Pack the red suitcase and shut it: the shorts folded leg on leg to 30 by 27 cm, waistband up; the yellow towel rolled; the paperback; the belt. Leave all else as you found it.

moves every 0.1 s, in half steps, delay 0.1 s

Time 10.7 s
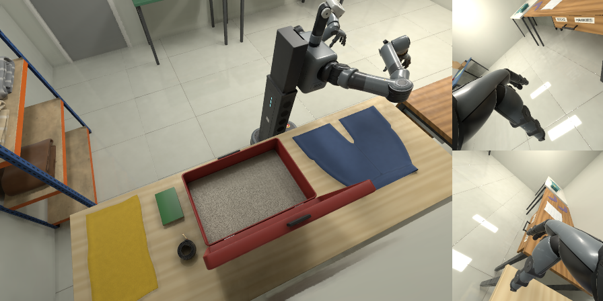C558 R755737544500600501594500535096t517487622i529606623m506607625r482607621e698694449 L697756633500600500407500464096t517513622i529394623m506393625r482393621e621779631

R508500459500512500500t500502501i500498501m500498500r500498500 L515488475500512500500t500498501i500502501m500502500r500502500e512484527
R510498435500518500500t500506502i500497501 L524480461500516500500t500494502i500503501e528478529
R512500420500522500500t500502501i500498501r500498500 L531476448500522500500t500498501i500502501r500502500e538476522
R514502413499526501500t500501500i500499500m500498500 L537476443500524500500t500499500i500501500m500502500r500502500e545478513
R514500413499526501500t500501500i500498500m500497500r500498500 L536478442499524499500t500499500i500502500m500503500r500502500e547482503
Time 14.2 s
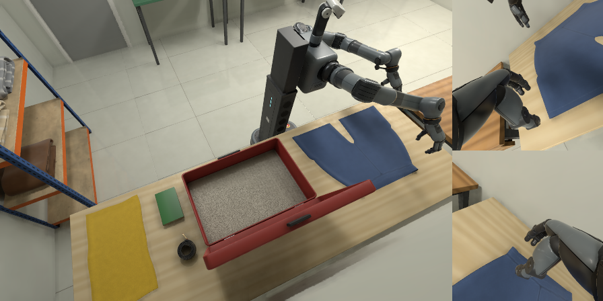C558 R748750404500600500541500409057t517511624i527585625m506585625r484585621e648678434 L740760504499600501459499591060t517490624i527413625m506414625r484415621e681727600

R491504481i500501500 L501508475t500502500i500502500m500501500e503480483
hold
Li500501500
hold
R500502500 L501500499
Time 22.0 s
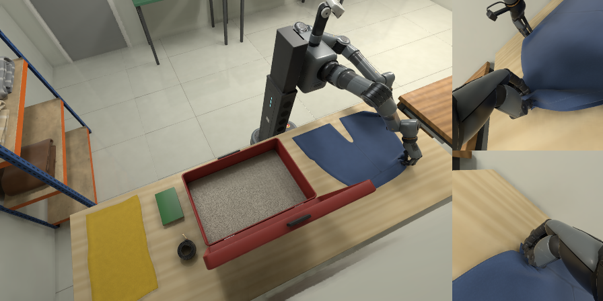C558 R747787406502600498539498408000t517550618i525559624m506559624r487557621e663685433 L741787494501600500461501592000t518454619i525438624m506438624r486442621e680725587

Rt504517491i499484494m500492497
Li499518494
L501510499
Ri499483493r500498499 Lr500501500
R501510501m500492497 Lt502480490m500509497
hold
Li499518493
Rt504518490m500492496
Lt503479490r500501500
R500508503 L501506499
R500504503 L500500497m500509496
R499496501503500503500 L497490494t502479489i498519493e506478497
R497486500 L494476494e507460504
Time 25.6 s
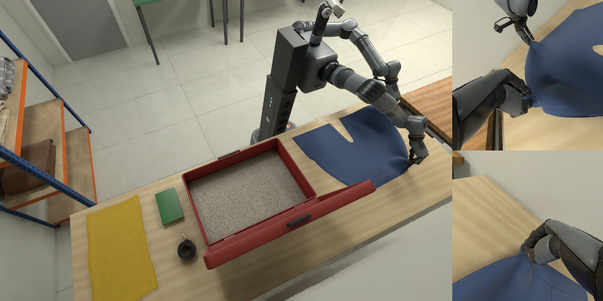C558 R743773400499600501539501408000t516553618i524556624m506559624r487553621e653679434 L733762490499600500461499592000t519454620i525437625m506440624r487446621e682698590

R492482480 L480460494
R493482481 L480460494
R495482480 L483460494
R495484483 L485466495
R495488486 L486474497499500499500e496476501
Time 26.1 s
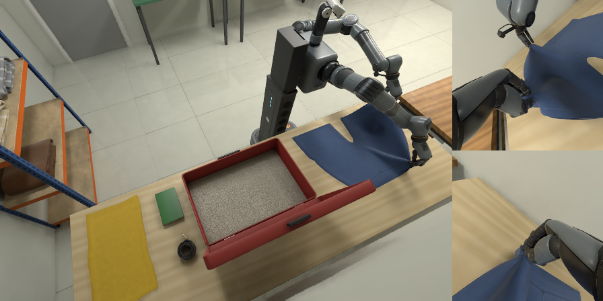C558 R741768394499600501539501408000t516553618i524556624m506559624r487553621e651678434 L728752488500600500461500592000t519454620i525437625m506440625r487446621e681692591

R496492490 L492482497e496482501
hold
R500498500m500490496
hold
L499500501
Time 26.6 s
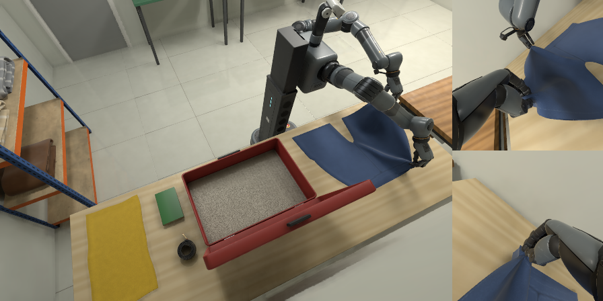C558 R740766392499600501539501408000t516553618i524556624m506558624r487553621e650678435 L727749488500600500461500592000t519454620i525437625m506440625r487446621e680690591

Rt505517490
hold
hold
hold
B494500499
B482500499
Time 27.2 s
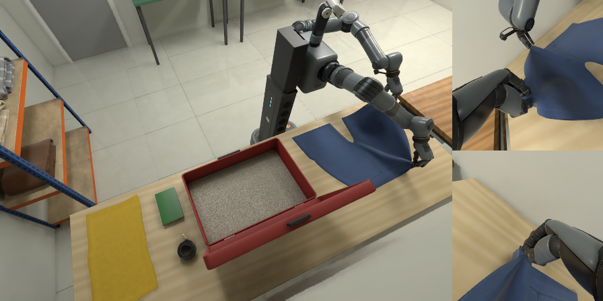C558 R740767392499600500539501408000t516553618i524556624m506558624r487553621e649678434 L726749488500600500461500592000t519454620i525437625m506440625r487446621e680690591

B469500500
B458500499
B448500499
B441500499
B437500500
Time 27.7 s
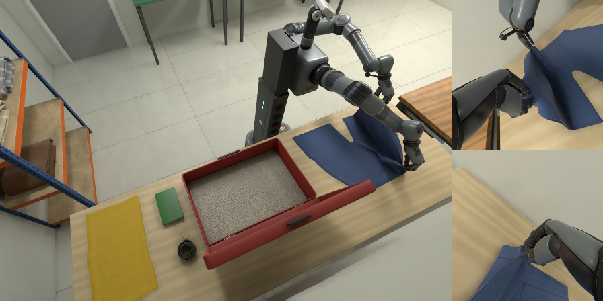C558 R721766385499600500539501408000t516553618i524556624m506558624r487553621e627678426 L707749480500600500461500592000t519454620i525437625m506440625r487446621e658690583

B436500500
B437500500
B440500500
B446500500
B455500500
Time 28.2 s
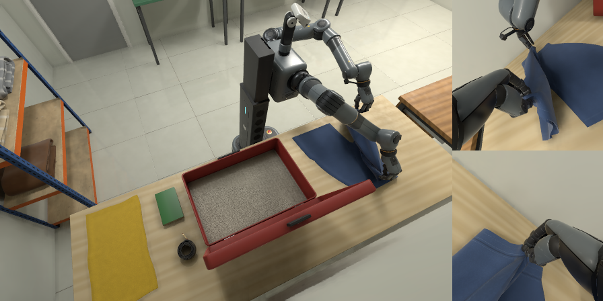C558 R689766373500600501539501408000t516553618i524556624m506558624r487553621e597678414 L675749468500600500461500592000t519454620i525437625m506440625r487446621e627690571

B467500500
B479500500
B491500500
hold
hold
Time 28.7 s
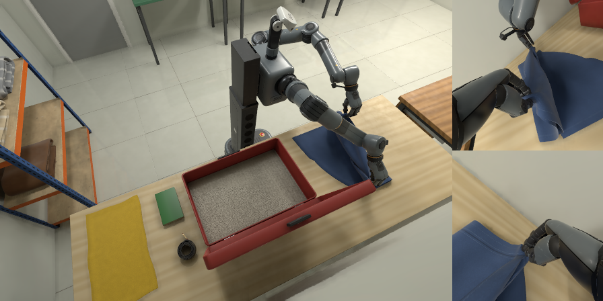C558 R677766368500600501539501408000t516553618i524556624m506558624r487553621e587678411 L663749463500600500461500592000t519454620i525437625m506440625r487446621e618690567

hold
hold
hold
hold
hold
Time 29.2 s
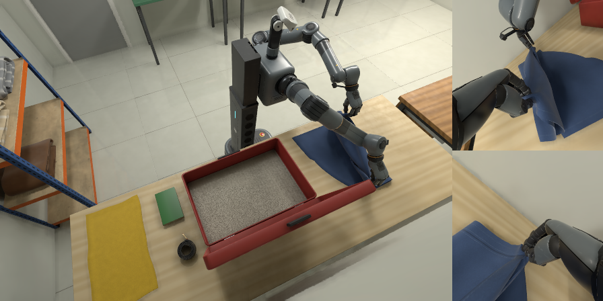C558 R677766368499600500539501408000t516553618i524556624m506558624r487553621e587678411 L664749464500600500461500592000t519454620i525437625m506440625r487446621e618690568

hold
hold
hold
hold
hold
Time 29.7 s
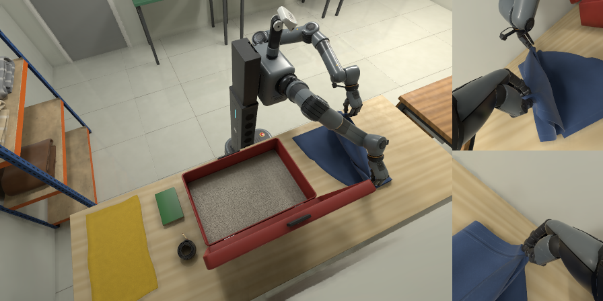C558 R678767369499600500539501408000t516553618i524556624m506558624r487553621e587678411 L664749464500600500461500592000t519454620i525437625m506440625r487446621e618690568

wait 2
R501498501 L503500503 B499500500
R507500504 L507500504 B496500500
R513500505 L513498505 B493500500
R515498505 L514498506 B491500500
R518498508 L518498508 B490500500
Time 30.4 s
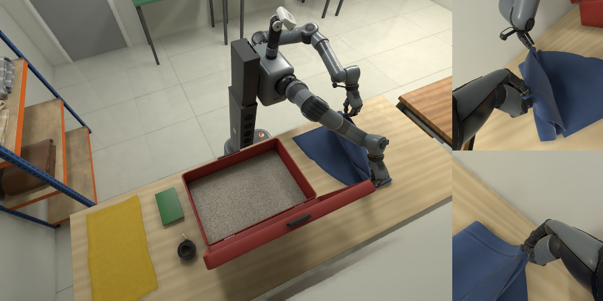C558 R678767369499600501539501408000t516553618i524556624m506558624r487553621e587679409 L664749464500600500461500592000t519454620i525437625m506440625r487446621e616691567

R524498511 L522498509 B488500500
R527498511 L527500511 B486500500
R527500511 L527500511 B485500500
R525500509 L527498511 B485500500
R527500511 L528498512 B485500500
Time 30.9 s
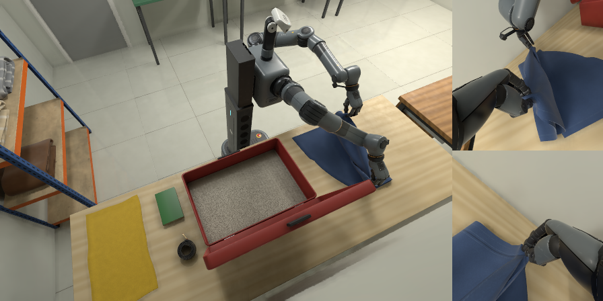C558 R678767369499600501539501408000t516553618i524556624m506558624r487553621e585681406 L664749464500600500461500592000t519454620i525437625m506440625r487446621e609694563

R527498511 L528500512 B485500500
R527498511 L525500512 B486500500
R522498509 L520498509 B488500500
R518500508 L518498508 B489500500
R514500506 L517500506 B491500500
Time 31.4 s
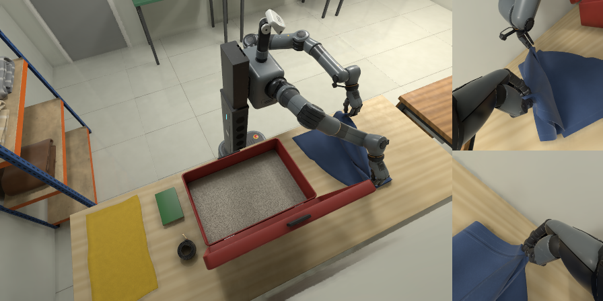C558 R678766369499600501539501408000t516553618i524556624m506558624r487553621e583683403 L664749464500600500461500592000t519454620i525437625m506440625r487446621e603697559

R511500506 L511500506 B494500500
R507498502 L506500503 B497500500
hold
R501500501 L501500501
hold
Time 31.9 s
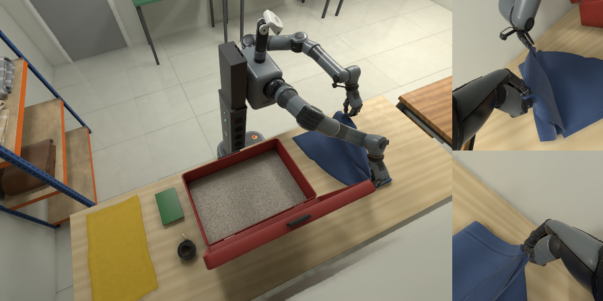C558 R678767369499600501539501408000t516553618i524556624m506558624r487553621e583684403 L664749464500600500461500592000t519454620i525437625m506440625r487446621e601698558

hold
hold
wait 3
R499500499502500496500 L499502499503500494500
R499502499505500490500 L497506497506500489500e496482501
R497504497507500485500 L494510497508500482500
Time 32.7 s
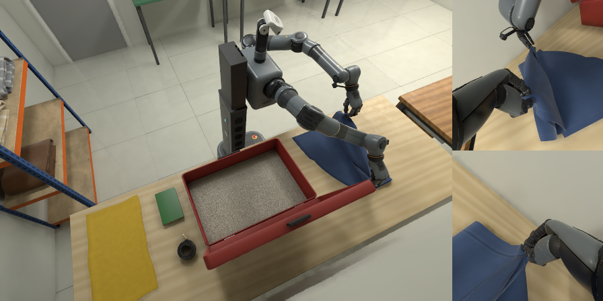C558 R678767369502600501539501408000t516553618i524556624m506558624r487553621e582684403 L664750464503600501461500592000t519454620i525437625m506440625r487446621e601696558

R496506496509500480500 L493514496509500478500
R494506497509500478500 L493516496511500476500
R494506494508500476500 L493516496511500476500
R497506494509500478500 L493516496511500476500
R497506494509500478500 L492518494511500476500e499498499
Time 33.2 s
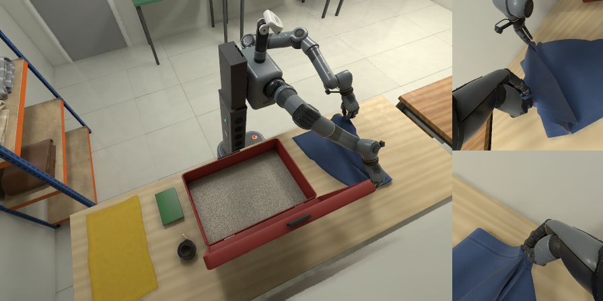C558 R678769368522597510540500408000t516553618i524556624m506558624r487553621e577681403 L663754463525596511461500592000t519454620i525437625m506440625r487446621e600690557

R497506494509500478500 L492518494511500476500e503514503
R497506494509500478500 L493520496511500476500e504520502
R497506494509500478500 L493518496509500475500e503514494
R497506494509500478500 L494518494509500475500e503520494
R496506493509502478500 L494518494512500475500e503530494
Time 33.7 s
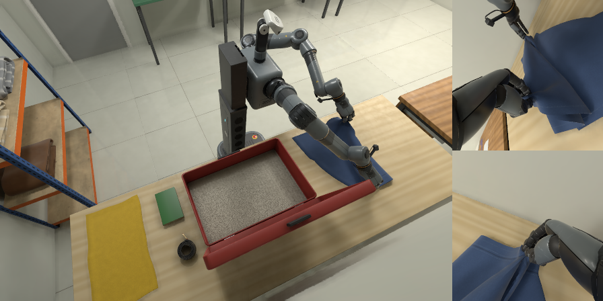C558 R678770367541590518540500408000t516553618i524556624m506558624r487553621e572682402 L662758461546586520461500592000t518454620i525437625m506440625r487446621e601694557

R497506494509500478500 L494518497511500476500e506538492
R497506497508500482500 L494516497509500480500e503530497
R499506499507500487500 L497510497506500486500e502522496
R499502499504500493500 L499506499
L500502500500500497500
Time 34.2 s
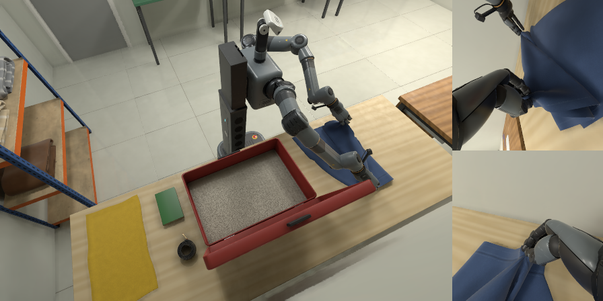C558 R678772366552582523540500408000t516553618i524556624m506558624r487553621e566689399 L662762461559577525460500592000t518454620i525437625m506440625r487446621e601701555

hold
L499498501
hold
R500500500
hold
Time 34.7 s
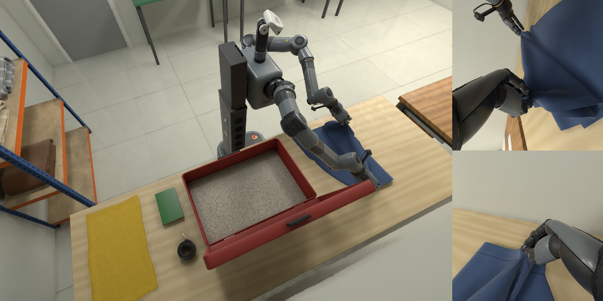C558 R678772366553582523540500408000t516553618i524556624m506558624r487553621e566690399 L662762461559577525461500592000t518454620i525437625m506440625r487446621e601701556

R501500501 B499500500
R504500502 B497500500
R507498502 B496500500
R508498503 B495500500
R511498506 B494500500
R515498507 B492500500
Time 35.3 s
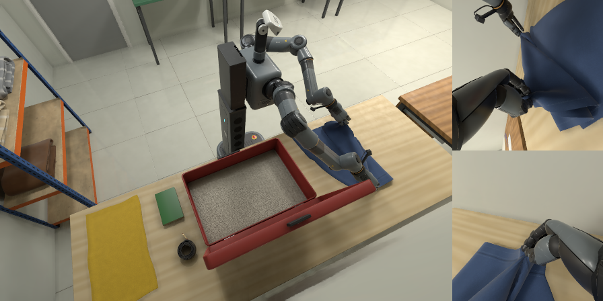C558 R678772366553582523540500408000t516553618i524556624m506558624r487553621e566690399 L660761460559577525461500592000t518454620i525437625m506440625r487446621e599701555

R517498506 B491500500
R517500506 B490500500
R518500508 B489500500
R522500509 B488500500
R524500511 B487500500
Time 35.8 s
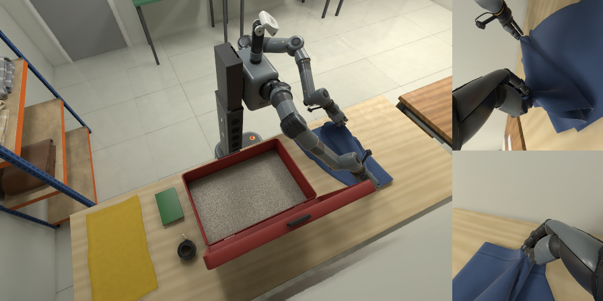C558 R678772366553582523540500408000t516553618i524556624m506558624r487553621e566690397 L655761458559577525460500592000t518454620i525437625m506440625r487446621e594701553

R525498509 B486500500
R525498509 B485500500
R527498511 B485500500
R528500512 B485500500
R529500511 B484500500
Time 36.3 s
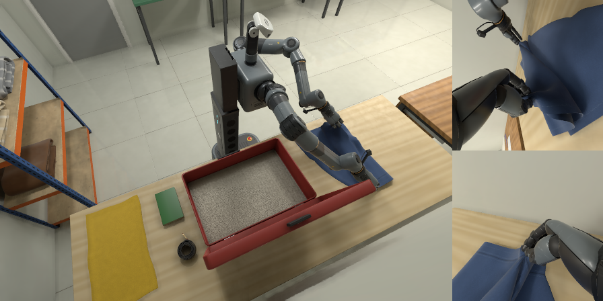C558 R678771366553582523540500408000t516553618i524556624m506558624r487553621e565690394 L648761456559577525460500592000t518454620i525437625m506440625r487446621e587701550

R532500514 B483500500
R531498512 B483500500
R529498511 B483500500
R531500512 B483500500
R532500514 B483500500
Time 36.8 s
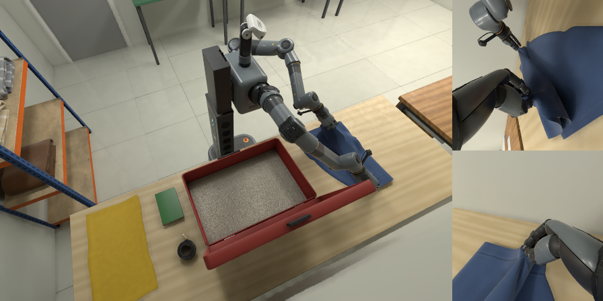C558 R678772366553582523540500408000t516553618i524556624m506558624r487553621e564691392 L638761452559577525460500592000t518454620i525437625m506440625r487446621e578701547

R531498512 B483500501
R531498512 B483500501
R529498511 B484500500
R528500512 B484500500
R528500512 B485500500
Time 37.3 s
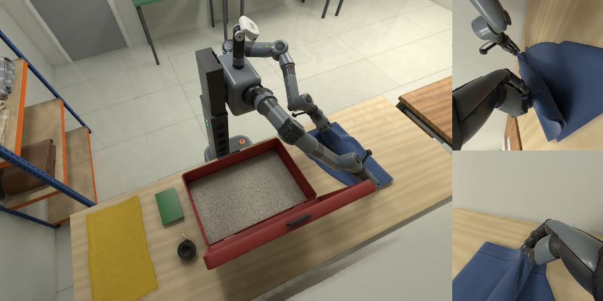C558 R678771366553582523540500408000t516553618i524556624m506558624r487553621e563693391 L631761449559577525460500592000t518454620i525437625m506440625r487446621e570701544

R528500512 B485500500
R525498509 B486500500
R524498511 B487500500
R521498508 B488500500
R520500509 B489500500
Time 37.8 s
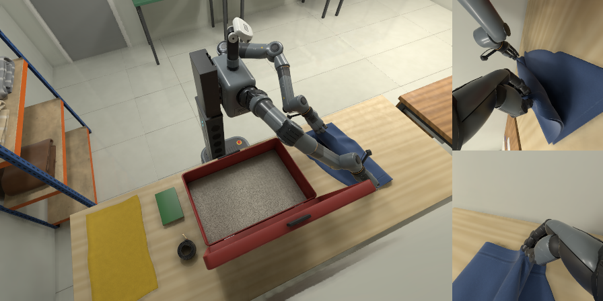C558 R678771366553582523540500408000t516553618i524556624m506558624r487553621e562694391 L624761447559577525460500592000t518454620i525437625m506440625r487446621e563701541

R518500508 B490500500
R517500506 B491500500
R514498506 B492500500
R513498505499500501500 B493500500
R510500505 B494500500
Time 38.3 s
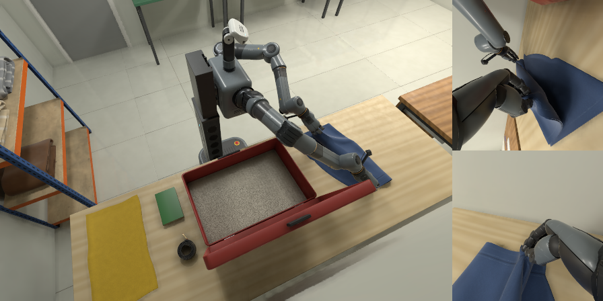C558 R678772366553582523540500408000t516553618i524556624m506558624r487553621e561695391 L619762445559577525460500592000t518454620i525437625m506440625r487446621e559701539

R508500503 B496500500
B497500500
hold
R501498501
hold
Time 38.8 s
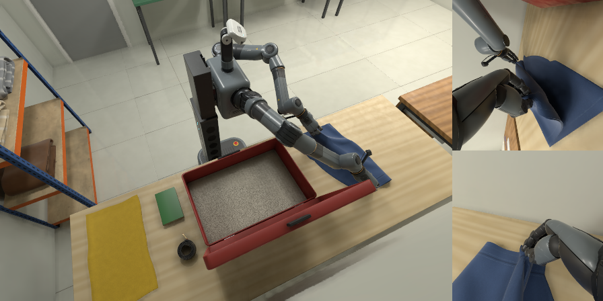C558 R678772366552582523540500408000t516553618i524556624m506558624r487553621e561696391 L618762444559577525460500592000t518454620i525437625m506440625r487446621e557701539

hold
hold
hold
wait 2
B496500500
B487500500
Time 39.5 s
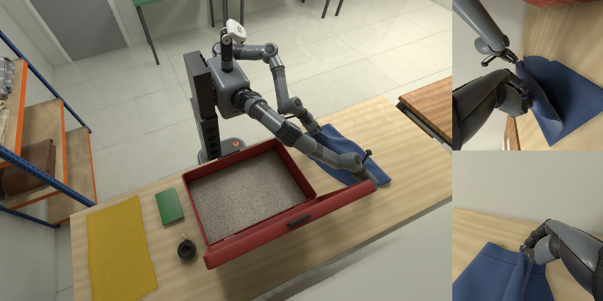C558 R678772366552582523540500408000t516553618i524556624m506558624r487553621e560696391 L617762444559577525460500592000t518454620i525437625m506440625r487446621e557701539

B479500500
Lt503478488 B479500500
hold
hold
hold
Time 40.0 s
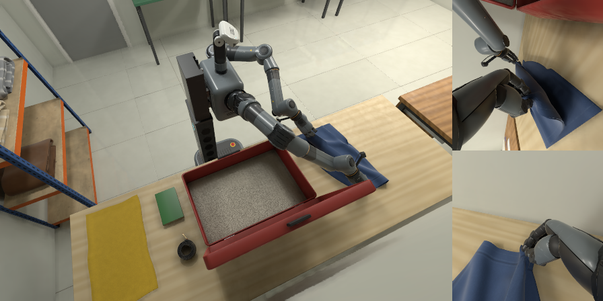C558 R669770363553582523540500408000t516553618i524556624m506558624r487553621e553695388 L609761441560576525461501592000t518454620i525437625m506440625r487446621e550701536

hold
hold
hold
hold
hold
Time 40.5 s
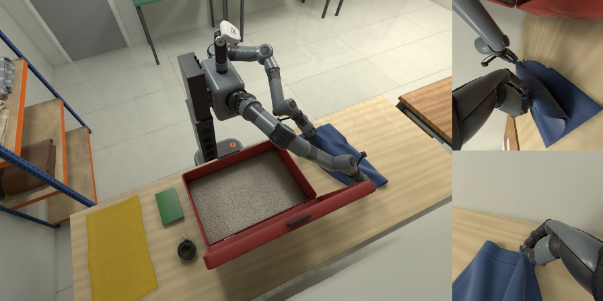C558 R671771364553582523540500408000t516553618i524556624m506558624r487553621e554696388 L610761441559576525460500592000t518454620i525437625m506440625r487446621e550701536

hold
hold
R499500499502500496500 L497504500
R499504499505500490500 L497512500
R497508497505500485500 L500522500501500499500e501522499
